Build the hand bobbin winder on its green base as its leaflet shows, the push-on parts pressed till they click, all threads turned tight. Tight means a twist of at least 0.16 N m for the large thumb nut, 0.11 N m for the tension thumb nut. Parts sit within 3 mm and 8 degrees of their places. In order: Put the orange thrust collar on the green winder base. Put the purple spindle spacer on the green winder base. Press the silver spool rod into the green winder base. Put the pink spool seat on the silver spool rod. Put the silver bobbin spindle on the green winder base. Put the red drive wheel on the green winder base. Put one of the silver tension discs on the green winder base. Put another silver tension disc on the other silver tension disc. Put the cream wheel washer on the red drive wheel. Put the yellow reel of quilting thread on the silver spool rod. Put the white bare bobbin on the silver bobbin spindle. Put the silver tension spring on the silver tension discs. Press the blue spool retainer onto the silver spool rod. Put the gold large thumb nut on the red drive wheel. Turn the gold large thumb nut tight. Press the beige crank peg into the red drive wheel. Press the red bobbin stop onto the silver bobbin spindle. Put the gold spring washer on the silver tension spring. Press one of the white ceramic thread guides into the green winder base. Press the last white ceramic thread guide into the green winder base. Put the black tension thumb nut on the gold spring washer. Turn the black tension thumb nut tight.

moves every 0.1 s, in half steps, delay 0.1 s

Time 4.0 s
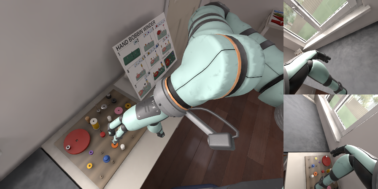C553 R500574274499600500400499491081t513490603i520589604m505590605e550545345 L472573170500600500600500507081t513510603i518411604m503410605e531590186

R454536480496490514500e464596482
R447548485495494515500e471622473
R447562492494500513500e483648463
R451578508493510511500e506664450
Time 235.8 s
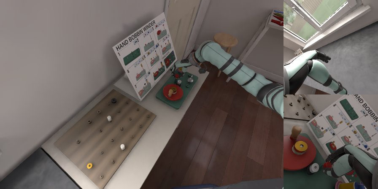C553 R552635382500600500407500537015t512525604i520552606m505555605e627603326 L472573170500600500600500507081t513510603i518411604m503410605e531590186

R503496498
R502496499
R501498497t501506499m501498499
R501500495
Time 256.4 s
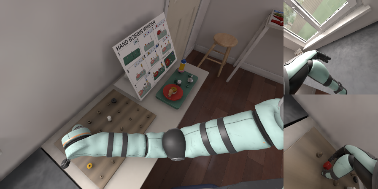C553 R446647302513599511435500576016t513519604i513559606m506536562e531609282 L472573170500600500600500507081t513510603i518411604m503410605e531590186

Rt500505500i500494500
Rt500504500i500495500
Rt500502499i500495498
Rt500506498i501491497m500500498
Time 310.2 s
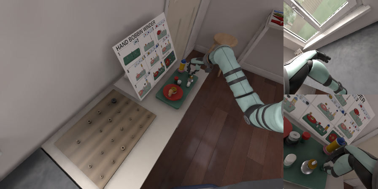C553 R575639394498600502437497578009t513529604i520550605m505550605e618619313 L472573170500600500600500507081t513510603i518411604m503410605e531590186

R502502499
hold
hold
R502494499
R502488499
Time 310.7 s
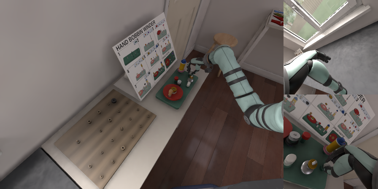C553 R575639394498600502438497578009t513529604i520550605m505550605e618619313 L472574170500600500600500507081t513510603i518411604m503410605e531590186

hold
R502492496
R502494496
hold
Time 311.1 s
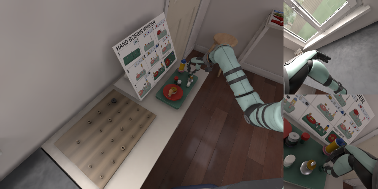C553 R575638394498600502437498578009t513529604i520550605m505550605e619619313 L472573170500600500600500507081t513510603i518411604m503410605e531590186

hold
hold
R502496499
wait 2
R502496499503502498500
R502498499505502497500
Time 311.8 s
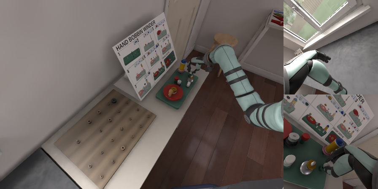C553 R576638394498600502437497578009t513529604i520550605m505550605e619618313 L472573170500600500600500507081t513510603i518411604m503410605e531590186

R501500497506500499500
R501502497506500499500
R503504498e492508493
R503504498e491506496
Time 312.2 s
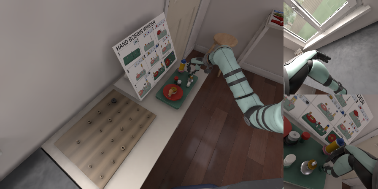C553 R575639395500600506438495578009t513529604i520550605m505550605e618620311 L472573170500600500600500507081t513510603i518411604m503410605e531590186

R502502499
hold
Rt499508498m500496498
hold
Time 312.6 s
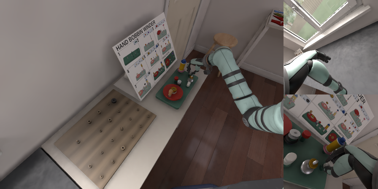C553 R576640395500600507438495578009t513529604i520550605m505550605e617620311 L472573170500600500600500507081t513510603i518411604m503410605e531590186

R501498497t500511496m500495497
R501502497t501518493i499492497m500492496
R502504499t502519493i499491497m500491496
R502508499i498491497
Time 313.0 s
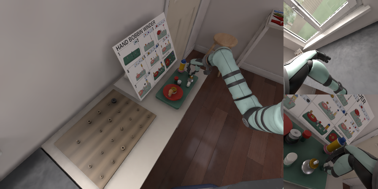C553 R575640394500600507438495578008t512529604i520550605m505550604e617621311 L472573170500600500600500507081t513510603i518411604m503410605e531590186

R502510499
R502512499m500491496
R502520499
R502524499
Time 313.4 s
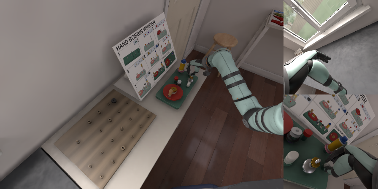C553 R576642394500600507438494578008t512530604i520549605m505550604e617621310 L472573170500600500600500507081t513510603i518411604m503410605e531590186

R502528499t503519492
R503526501
R503520501
R503508501
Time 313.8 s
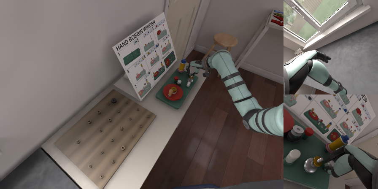C553 R576643394500600508438494578007t511530603i520549605m505551604e616621310 L473574169500600500600500507081t513510603i518411604m503410605e531590186

R503494501
R501494502
hold
R502494499
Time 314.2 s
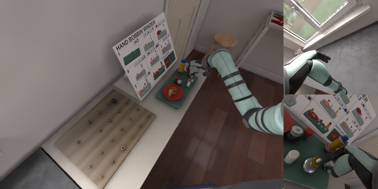C553 R576642394500600507438495578008t512529604i520549605m505550604e617621310 L472573170500600500600500507081t513510603i518411604m503410605e531590186

hold
R502496499t502515495i499494498m500494498
R502494499t501505498i500498499m500498499
Rt500499500i500501500m500501500
R502492499t500499500i500501500m500501500
R502490499t500499500i500502500m500502500
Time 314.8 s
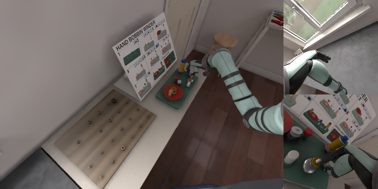C553 R576642395500600507438495578010t512528604i520550605m505551605e617621310 L472573170500600500600500507081t513510603i518411604m503410605e531590186

R502484499t500499500i500502500m500502500
R501474497t500495500i500506500m500506500
R499446494t501490500i500509500m500509500e505490516
R493418492t501492500i500508500e507482528
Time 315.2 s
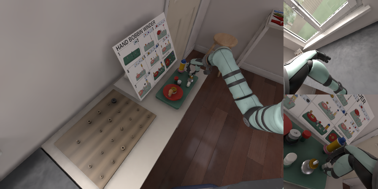C553 R575639395500600507438495578016t511525604i520553605m505554605e618620311 L472573170500600500600500507081t513510603i518411604m503410605e531590186

R479408484e508476534
R463410473498502501500e505474536
R443432457498504501500e492484530
R427458445497504499500i500501500e479498519
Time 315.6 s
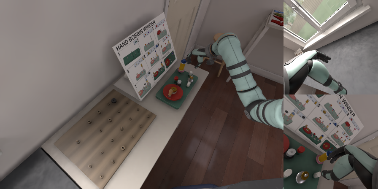C553 R570621391500600507439495579031t512517604i520561605m505561605e619615318 L472573170500600500600500507081t513510603i518411604m503410605e531590186

R417484442e467510510
R414504439498502501500e456518500
R413512437e451522496
R414512439498500501500e447520496
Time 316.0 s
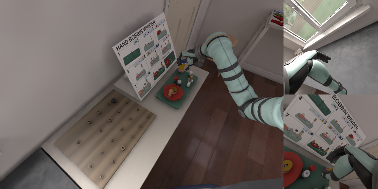C553 R553617378501600506441496581032t512517604i520562605m505561605e612617320 L472574170500600500600500507081t513510603i518411604m503410605e531590186

R415510438496496500500e443518494
R415510438e440516493
R414512439498494501500e439516491
R412512440498490501500
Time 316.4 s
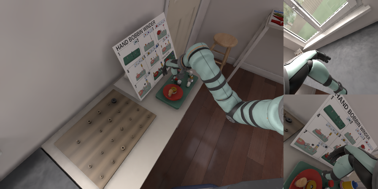C553 R534620364501600504440497580032t512517604i520562605m505561605e600621318 L472573170500600500600500507081t513510603i518411604m503410605e531590186

R411512443498488501500
R410512448498486501500
R407512455497484502500
R404512463497482502500
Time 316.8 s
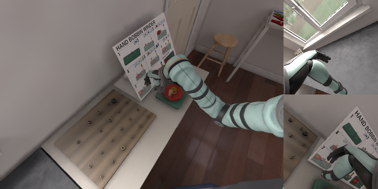C553 R513624351501600503433498575032t512517604i520562605m505561605e586624316 L472573170500600500600500507081t513510603i518411604m503410605e531590186

R400510475498482501500
R398512488498480501500
R399512505498478504500
R402514518498478504500
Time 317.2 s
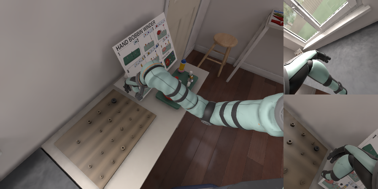C553 R491627345502600501424500565032t512517604i520562605m505561605e571621317 L472573170500600500600500507081t513510603i518411604m503410605e531590186

R417528520499480503500
R437542518499484503500
R465544511500490504500
R489538504
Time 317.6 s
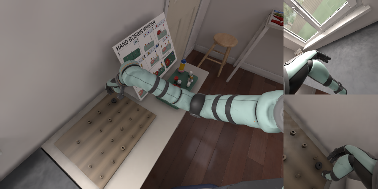C553 R472635348502600500415501553032t512517604i520562605m505561605e560614321 L472573170500600500600500507081t513510603i518411604m503410605e531590186

R501522502
hold
hold
R502496499
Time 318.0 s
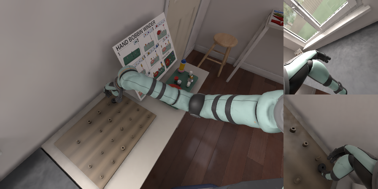C553 R470640349500600500414500551032t512517604i520562605m505561605e560614321 L472573170500600500600500507081t513510603i518411604m503410605e531590186

R502500499500500500500
R502512499
R501526497
R503530498
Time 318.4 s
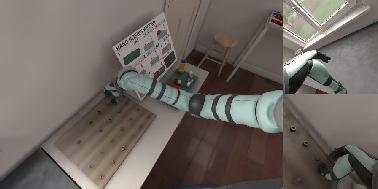C553 R469642349500600500414500551032t512517604i520562605m505561605e560614321 L472573170500600500600500507081t513510603i518411604m503410605e531590186

R503524498
R502514499
hold
hold
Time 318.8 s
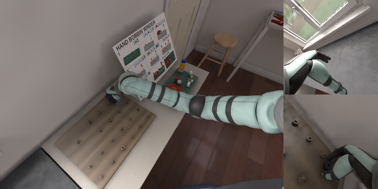C553 R469648349500600500414500551032t512517604i520562605m505561605e561615320 L472573170500600500600500507081t513510603i518411604m503410605e531590186

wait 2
Rt501502500i500498500m500498500
Rt501504500i500493500m500496500
Ri500496500
Rt500503500i500496500m500496500
Rt500503500i500496500m500496500
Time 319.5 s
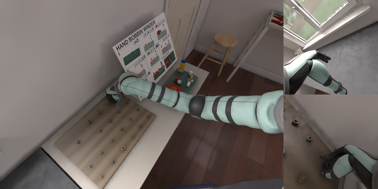C553 R469648349500600500414500551025t513520604i520557605m505558605e561615320 L472573170500600500600500507081t513510603i518411604m503410605e531590186

Rm500496500
Rt500500501
Rt500503500i499500500m501500500
Rt500507498i499498499m500499499
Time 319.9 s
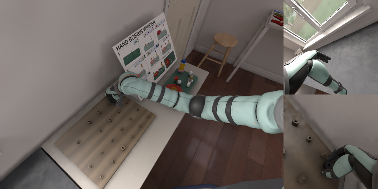C553 R469648349500600500414500551021t513521604i520554605m505555605e561615320 L472573170500600500600500507081t513510603i518411604m503410605e531590186

R503496498t501508498
R503492498t501508498i500495499m500495499
R505474497500498500500
R515454494500494500500t500507499
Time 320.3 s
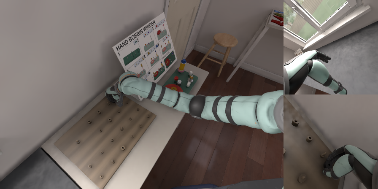C553 R470648349500600500414500551019t513523604i520555605m505555605e561615320 L472573170500600500600500507081t513510603i518411604m503410605e531590186

R544444488500484500500i499496499
R575444482500474500500
R592460479500466500500
R599478479499462498500
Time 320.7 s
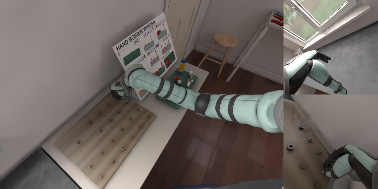C553 R479637347500600500409499541019t513522605i520554605m506554605e569616323 L472574170501600500600499507081t513510603i518411604m503410605e531590186

R601486490499462498500
R599488503497462499500
R596490514497462499500
R595490521499462498500e580476514
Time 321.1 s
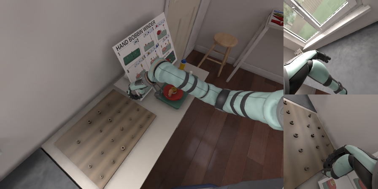C553 R500634346499600500401499513019t513522605i520554605m506554605e591615329 L472573170500600500600500507081t513510603i518411604m503410605e531590186

R596488530499462498500e573474511
R595488535499462498500e566470510
R595488540500460500500e557466511
R593490545500460500500e551466512
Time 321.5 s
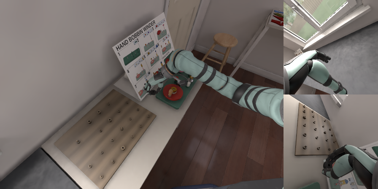C553 R521632352500600500401500485019t513522605i520554605m506554605e608609331 L472573170500600500600500507081t513510603i518411604m503410605e531590186

R593490548499462498500e541464515
R593490548499462498500e534462515
R591488549500462500500e528460516
R590490547499464498500e523458519
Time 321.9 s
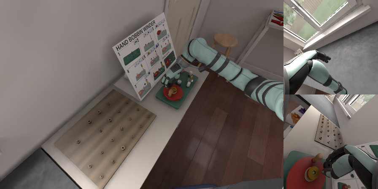C553 R541631363500600500410500456019t513522605i520554605m506554605e618601334 L472573170500600500600500507081t513510603i518411604m503410605e531590186

R587490547499466498500e517460520
R585490543500466500500
R581494541502466499500
R576494539501470497500
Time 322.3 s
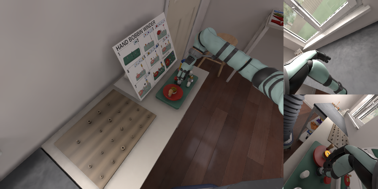C553 R559629374499600499425499434019t513522605i520554605m506554605e622593338 L472573170500600500600500507081t513510603i518411604m503410605e531590186

R560498532501476497500
R545502522502482499500
R525500511500490500500
hold
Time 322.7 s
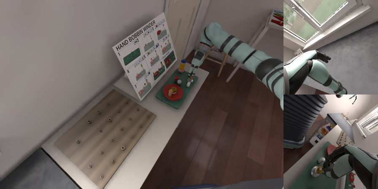C553 R572630382499600500439499421019t513522605i520554605m506554605e623586341 L472573170500600500600500507081t513510603i518411604m503410605e531590186

hold
R503498498502500499500
hold
hold
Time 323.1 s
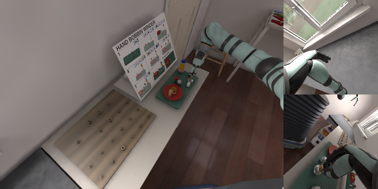C553 R573630382500600500440500420019t513522605i520554605m506554605e622586342 L472573170500600500600500507081t513510603i518411604m503410605e531590186

R501500497
R501504497
R501502497500504500500
R501500497500508500500
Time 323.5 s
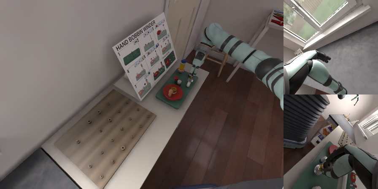C553 R573631382500600500440500420019t513522605i520554605m506554605e622587341 L472573170500600500600500507081t513510603i518411604m503410605e531590186

R503500498500516500500
R503500498500524500500
R501502497500526500500e505522485
R501502497501526502500t501508498i500498499m499496498
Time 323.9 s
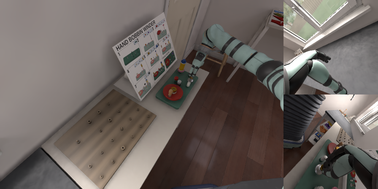C553 R573631382500600500431500428019t513522605i520554605m506554605e624588340 L472573170500600500600500507081t513510603i518411604m503410605e531590186

R502502499501520502500
R503500498500512500500
R503500498500506500500
hold
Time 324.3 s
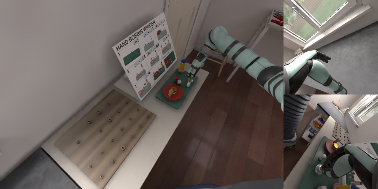C553 R573632382500600500421500439019t513523604i520554605m505554605e626592337 L472573170500600500600500507081t513510603i518411604m503410605e531590186

hold
hold
hold
R502498499500506500500
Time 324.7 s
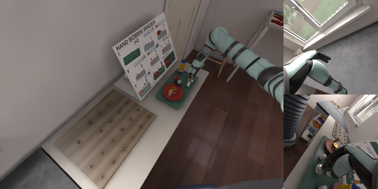C553 R573632382500600500420500439019t513523604i520554605m505554605e626592336 L472573170500600500600500507081t513510603i518411604m503410605e531590186

R500502500500514500500
R500502500500516500500
R500502500500518500500
R502500499500536500500
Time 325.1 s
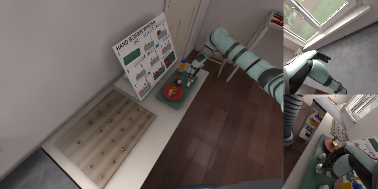C553 R573633383500600500416500446019t514523604i521554605m505554605e627593335 L472573170500600500600500507081t513510603i518411604m503410605e531590186

R502498499500558500500
R502498499500578500500e529536446
R502498499501592502500
R502498499501600502500e525540435
